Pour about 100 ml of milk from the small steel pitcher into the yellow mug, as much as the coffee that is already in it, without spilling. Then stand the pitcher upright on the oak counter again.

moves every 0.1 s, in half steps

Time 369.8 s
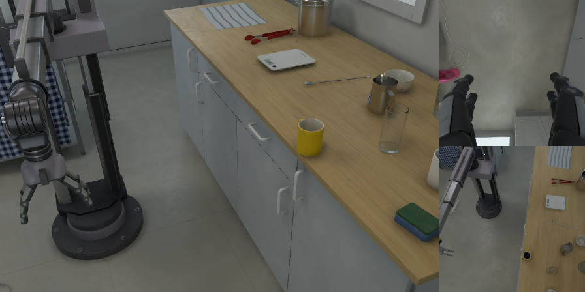C535 R395671441500600500594500533126t518426647i518574647m482574647r482426647e388609465

hold
R507500504498502499500t500506500i500494500m500494500r500506500
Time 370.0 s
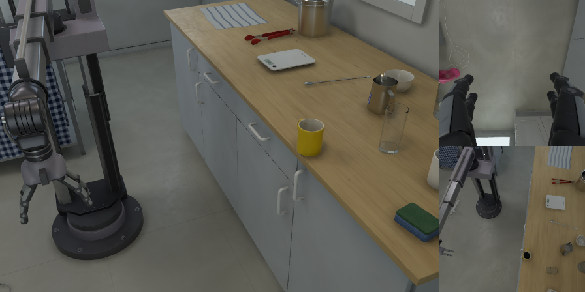C535 R395671441500600500594500533126t518426647i518573647m482573647r482427647e388609465

R517500511495504497500t500512500i500489500m500489500r500511500
R536500526489508494500t500505501i500493502m500493502r500507502
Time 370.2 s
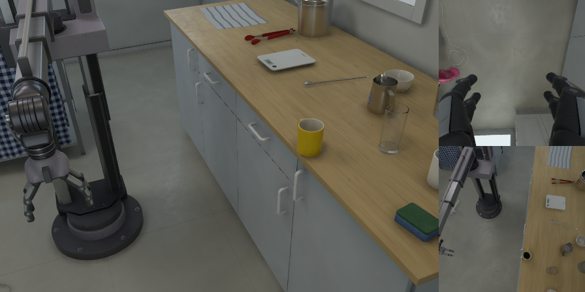C535 R398671443501600497595500531114t518435647i518565647m482565647r482435647e389609467

R554498538486514492500t500515503i500476504m500476504r500524504
R574496549481518490500t500500499i500498499m500498499r500502499
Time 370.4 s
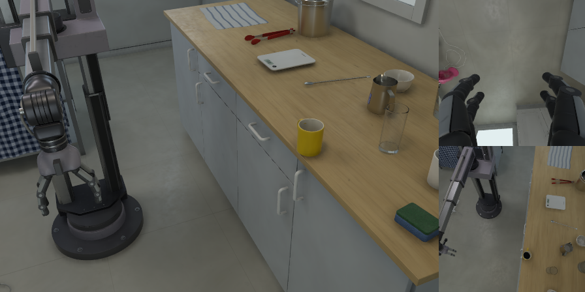C535 R403671446503600493596499527108t518437648i518561649m482561649r482439649e393609474

R587492558478522486500i500502497m500502497
R591490563478522481500t500497498i500508497m500508497r500492497
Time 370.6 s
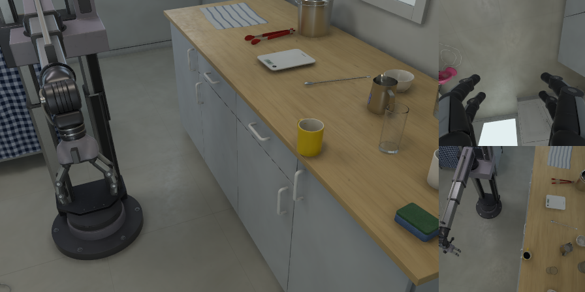C535 R413670452508598484598496519104t518438647i518558648m482558648r482442648e399609486

R595486565479522480500t500510502i500486501m500486501r500514501
R597484564483522477500t500501500i500501500m500501500r500499500
